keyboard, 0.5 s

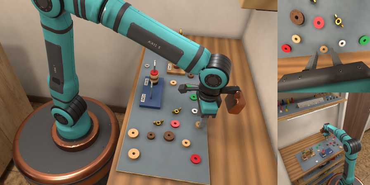R 228 656 522, 0 100 0, 3 0 100, 40. Camera 712, 0 71 71, 100 0 0

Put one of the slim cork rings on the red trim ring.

> d1 f29 z10
